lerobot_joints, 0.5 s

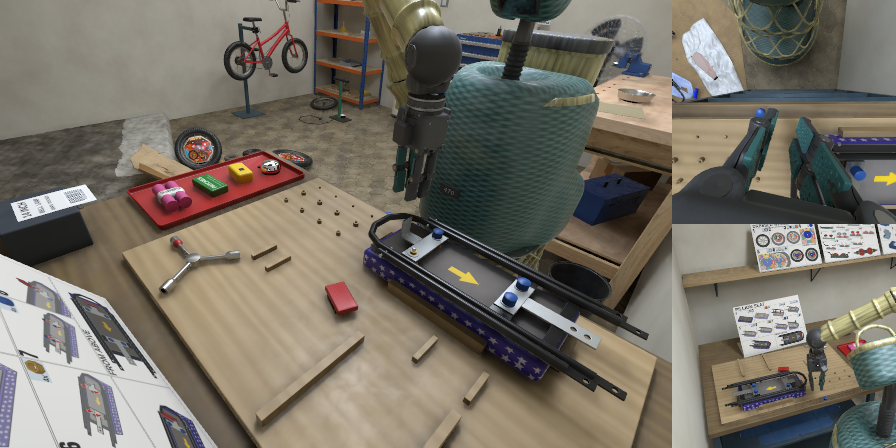R joints 155 16 55 123 -33 -60 82, 465 63 100, -2 1 -100, 22 98 0, 27. Torso joints 404. Camera 978 428 415, -55 -62 -56, -77 64 5
{"j1.pos": 155.2, "j2.pos": 16.0, "j3.pos": 55.2, "j4.pos": 122.6, "j5.pos": -32.7, "j6.pos": -60.2, "j7.pos": 81.7, "grip.pos": 24, "t1.pos": 404.0}

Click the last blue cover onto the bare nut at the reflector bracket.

{"j1.pos": 151.7, "j2.pos": 20.3, "j3.pos": 55.3, "j4.pos": 129.3, "j5.pos": -39.8, "j6.pos": -58.2, "j7.pos": 71.5, "grip.pos": 24, "t1.pos": 404.3}
